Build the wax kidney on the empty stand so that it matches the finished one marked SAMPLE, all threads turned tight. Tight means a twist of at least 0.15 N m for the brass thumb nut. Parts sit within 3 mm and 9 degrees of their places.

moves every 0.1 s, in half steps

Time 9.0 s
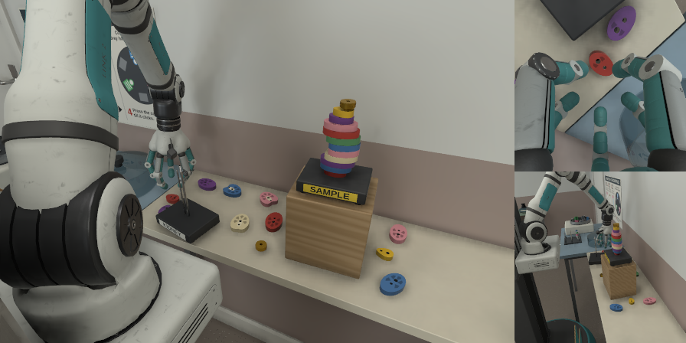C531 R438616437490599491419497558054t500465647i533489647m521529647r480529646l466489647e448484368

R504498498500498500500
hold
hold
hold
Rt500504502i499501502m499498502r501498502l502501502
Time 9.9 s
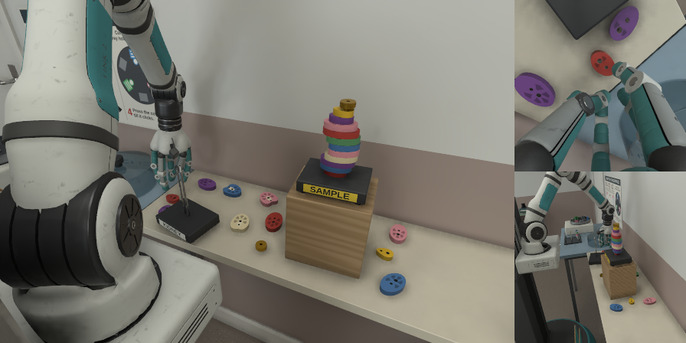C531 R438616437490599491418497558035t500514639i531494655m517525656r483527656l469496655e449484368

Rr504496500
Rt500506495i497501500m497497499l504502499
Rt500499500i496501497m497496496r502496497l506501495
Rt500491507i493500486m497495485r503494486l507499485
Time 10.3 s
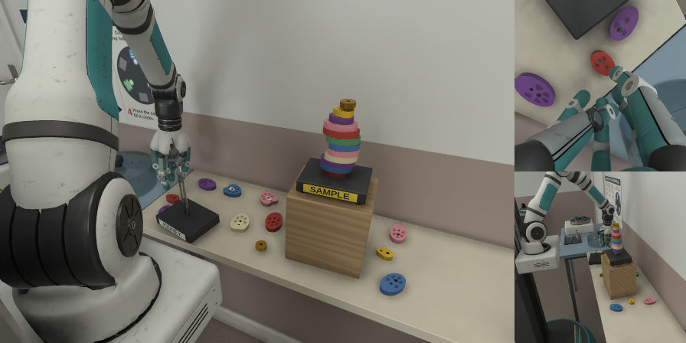C531 R438616437490599491418497558032t500523632i526496655m513520654r487522655l476498654e449484368

Rt500486509i494499468m500498468r502494467l502495467
Rt500485509i504495460m503502460r496502459l498494461
Rt500485510i509495469m503507471r496506470l492494470
Rt500489508l492496486
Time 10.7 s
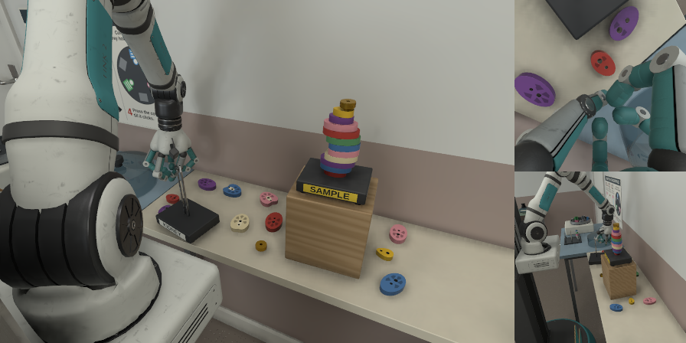C531 R438616437490599491418497558019t500506644i523493611m514519613r486519613l478493611e449484368

Rt500492504r497504497l496498495
Rt500496502i502499498m502502497r499502496l497499499
Rt500498499i493502502m496494502
Rt500501497
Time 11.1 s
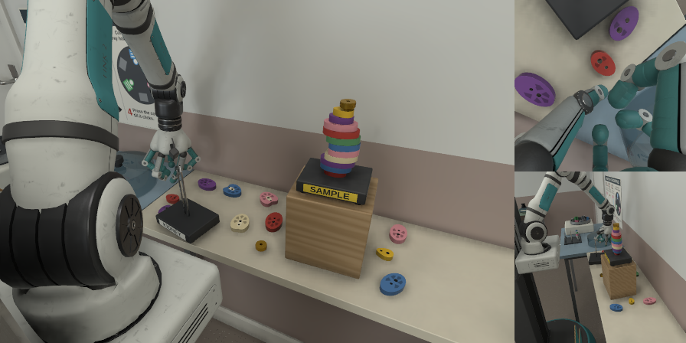C531 R438616437490599491418497558020t500502646i525492609m515520611r484522609l475491609e449484368

Rt500502496i501500506m501502506
Rt500505494i505498507m504506508
Rt500506493i506498507m505507508
Rt500506492i504499506m503505506
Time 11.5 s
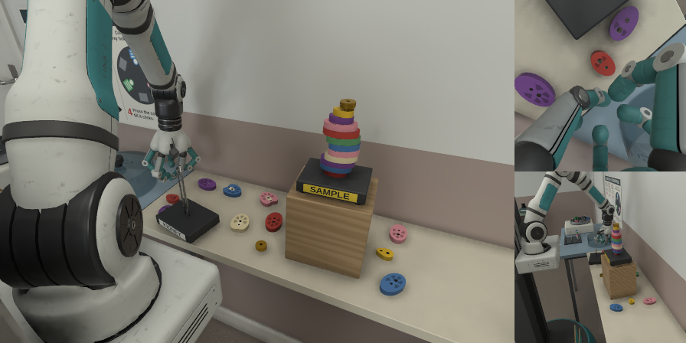C531 R438616437490599491418497558026t500508637i526492618m516523621r484522608l474491609e449484368

Rt500506492i503499506m503504506
Rt500506491i503499506m502503505
Ri503499506m502503505
Ri504499505m502503505
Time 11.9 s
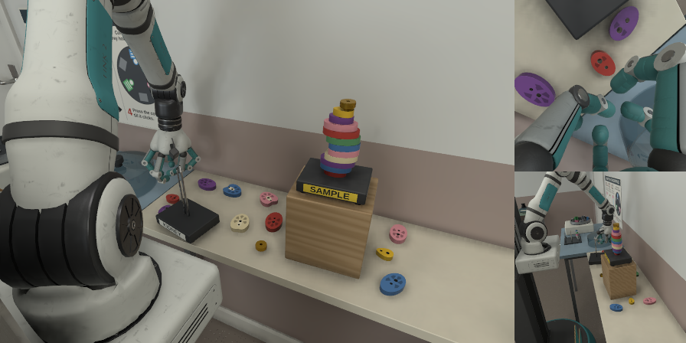C531 R438616437490599491418497558034t500515627i529490625m519527627r484522608l474491609e449484368

Ri504499505m502503505
Ri504499505m502503505
Ri504499505m503503505
R500494497i504499505m503503505
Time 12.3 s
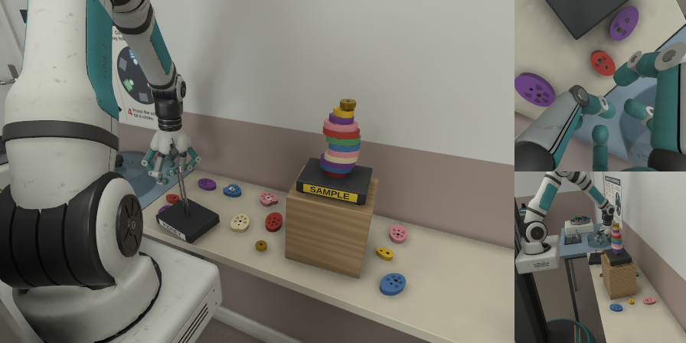C531 R438616437490599491418497558037t500515627i534489632m522531634r484522608l474491609e449484368

R501478496499496502500i504499505m503503504
R500462497497492503500i504498504m503504504
R498460506496480507500i504498504m503504504
R494468516494466508500i504498504m503504504
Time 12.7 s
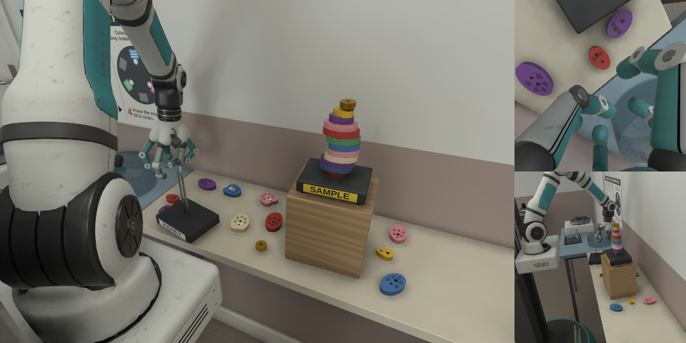C531 R437609438488598488413495548041t500515627i539487637m526535639r484522608l474491609e449483366

R496490523494454508500i505499504m503504504
R501514524492450506500i505499504m503504503
R514536512492462506500i505499504m503505503
R524546499492476506500i505498503m503505503
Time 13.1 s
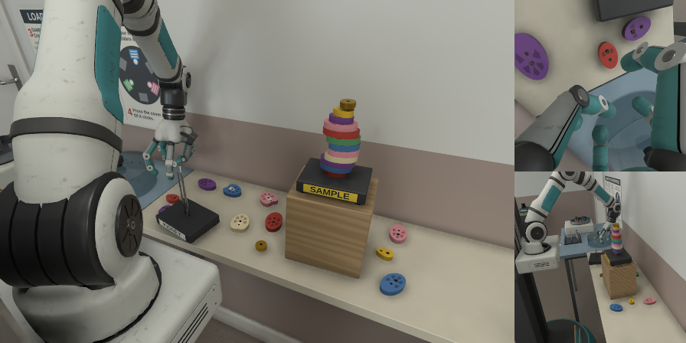C531 R438612441489597479403493522045t500515627i545486642m529540643r484522608l474491609e449489374

R524542494i505498503m503505503
R514530493499498502500i506498503m503504503
R504514495i506498503m502503502
hold
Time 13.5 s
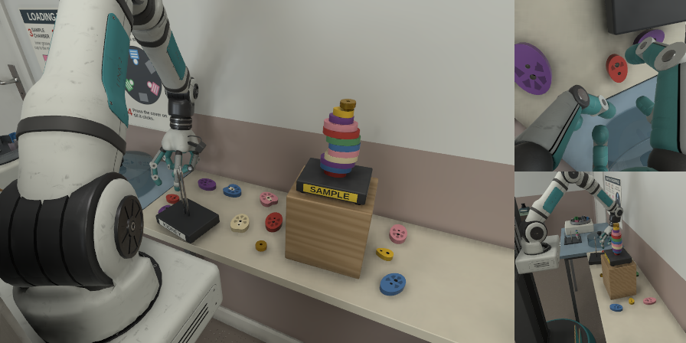C531 R441619441488596476402492517050t500515627i553483646m533546647r484522608l474491609e450493378

hold
hold
R501512498500502500500
R501526498
R501538498
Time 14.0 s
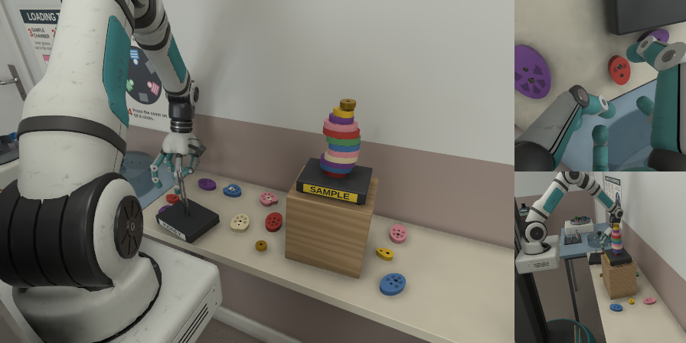C531 R441622441488596476402492518050t500515627i554482647m534546647r484522608l474491609e450494379

R501540498
R503532497
R503520497
R500508497
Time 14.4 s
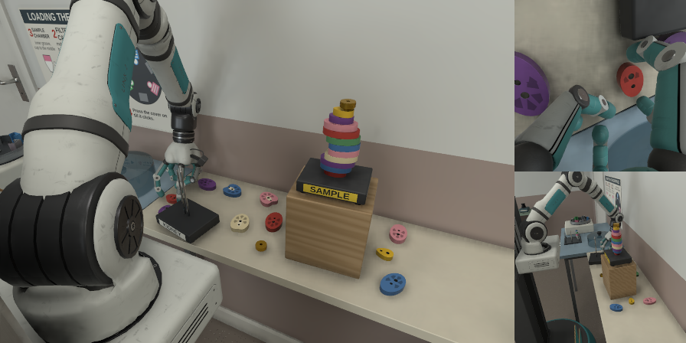C531 R441630441488596476402492518050t500515627i554482647m534546647r484522608l474491609e451498383

hold
hold
hold
R501498498i493502500m496494500
hold
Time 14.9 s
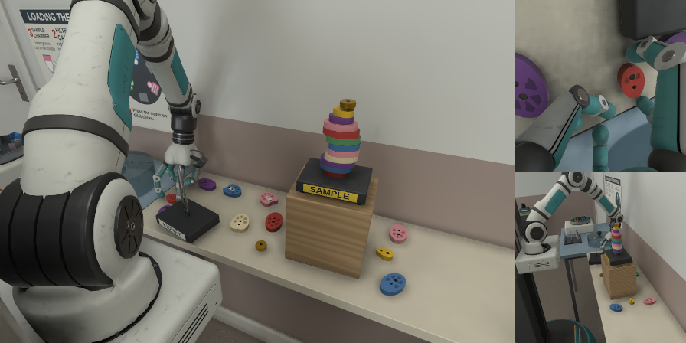C531 R441630441488596476402492518049t500515627i553483647m533545647r484522608l474491609e450498383

Ri493502500m496494500
Ri494502500m496495500
Ri494502500m496495500
Ri494502500m496495500
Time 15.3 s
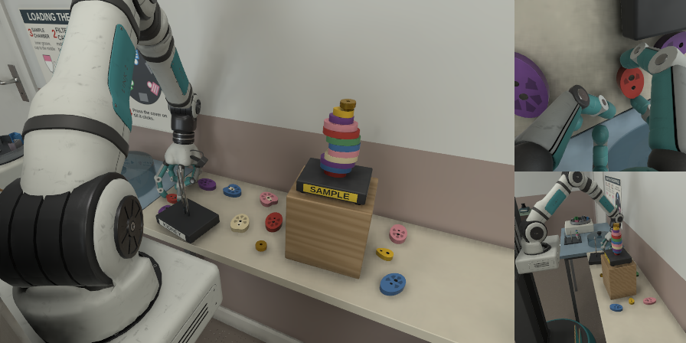C531 R441630441488596476402492518044t500515627i545485647m528539647r484522608l474491609e450498383

Ri494503499m497493499
Ri494504499m497492499
Ri494505499m499491498
Ri495507499m500490498
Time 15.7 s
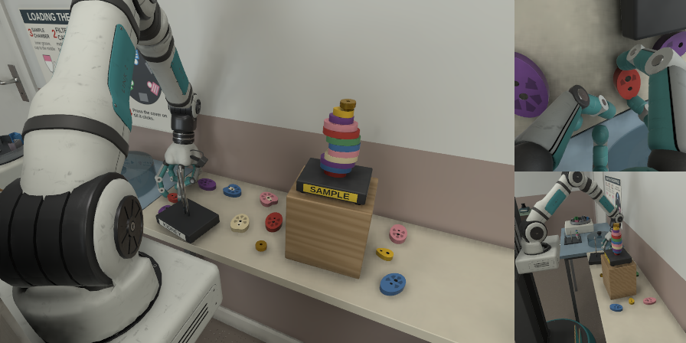C531 R441630441488596476402492518042t500515627i542484647m525537647r484522608l474491609e450498383

Ri495508499
Ri494508498
R500496497
R500480497
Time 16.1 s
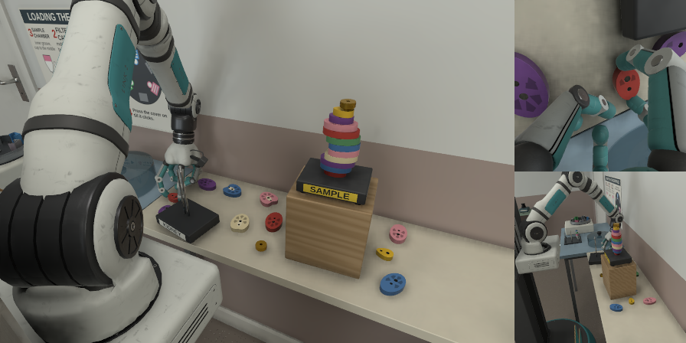C531 R441630441488596476402492518041t500515627i541484647m524536646r484522608l474491609e450498383

R501464498
R503458497
R501466496
R501480498
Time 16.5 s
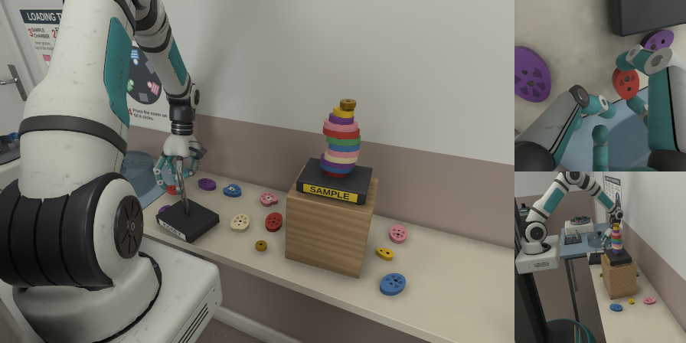C531 R441623441488596476402492518041t500515627i541484646m524536646r484522608l474491609e451494379

hold
hold
R500498497
R500494497
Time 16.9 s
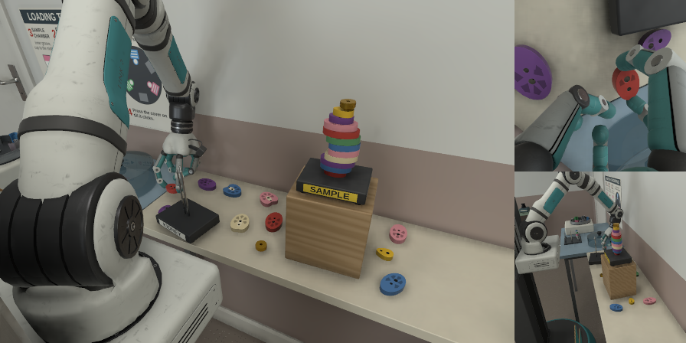C531 R441622441488596476402492518041t500515627i541484646m524536646r484522608l474491609e451494379

R500480497500498500500
R500460494500494500500
R496436486499482502500
R495420478499470502500
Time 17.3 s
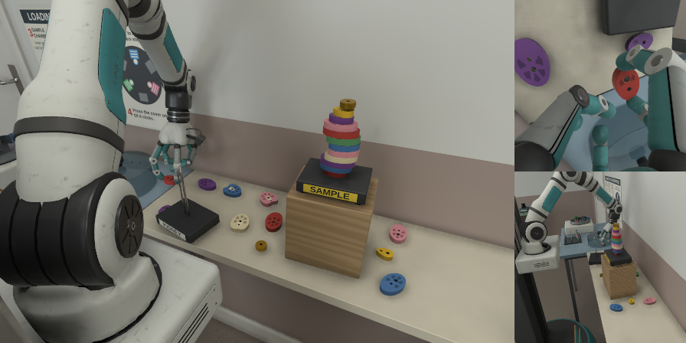C531 R441614440489596475401492512041t500515627i541484646m524536646r484522608l474491609e450490375

R503416469499472502500
R516418459497484500500
R537426450497508500500
R551432446497530500500
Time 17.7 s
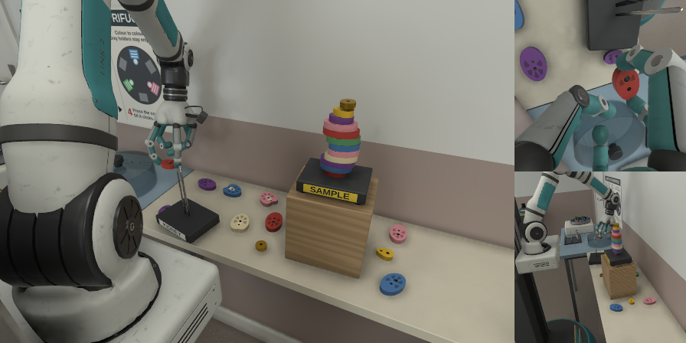C531 R446595430490596473401491505041t500515627i541484646m524536646r484522608l474491609e451481363

R552440450496530502500
R551446461496520502500
R555448481
R561450499497498500500
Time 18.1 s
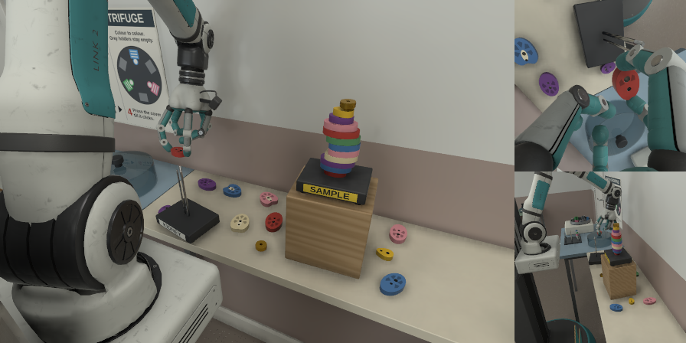C531 R457584424486595473402490518041t500515627i541484646m524536646r484522608l474491609e456475352

R555466509497492500500
R544486513500492500500
R528506508
R513514500500498500500
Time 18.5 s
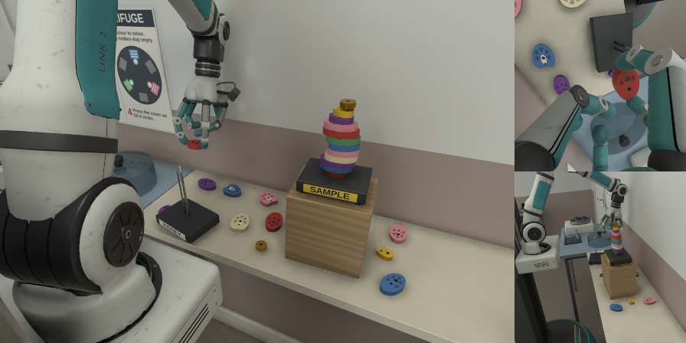C531 R465582426486595472401490514041t500515627i541484646m524536646r484522608l474491609e458476354

R504512498
hold
hold
hold
R496492489500504500500
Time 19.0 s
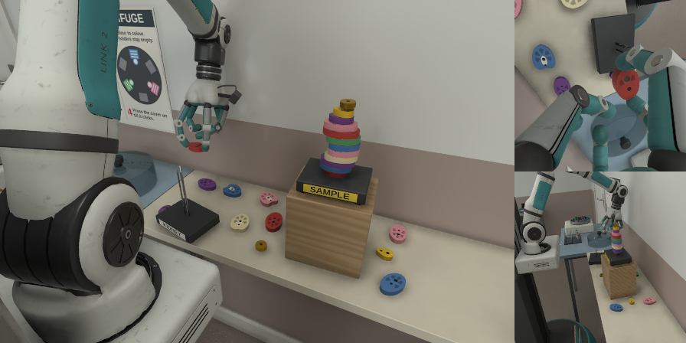C531 R465583426487595472401490513041t500515627i541484646m524536646r484522608l474491609e459477355

R490488478500510500500
R481488463500516500500
R475492455500520500500
R473492451500520500500
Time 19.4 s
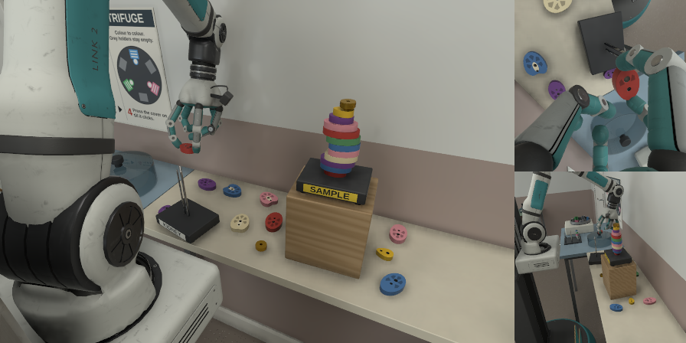C531 R462581420484595473403490524041t500515627i541484646m524536646r484522608l474491609e457473348

R473494454500518500500
R481504466500512500500
R491514482
R498510493499502502500
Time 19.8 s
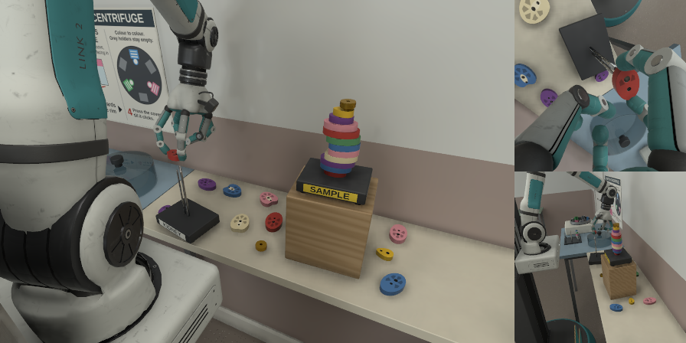C531 R457582413482595475406490533041t500515627i541484646m524536646r484522608l474491609e456471342

hold
hold
R503508497
R503516497
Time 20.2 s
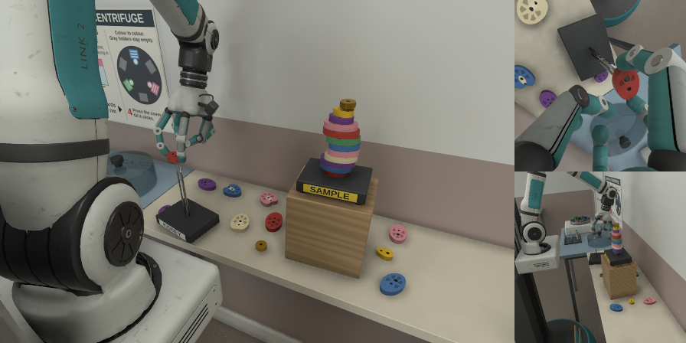C531 R457584413481595475406490533041t500515627i541484646m524536646r484522608l474491609e456471343

R501516498
R501512498
R500510497
R501508496
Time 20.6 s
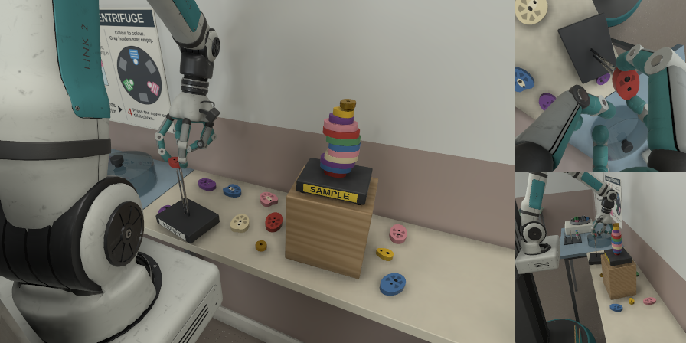C531 R457587413481595474406490533041t500515627i541484646m524536646r484522608l474491609e456472345

hold
R501502498
R501500498503500500500
hold
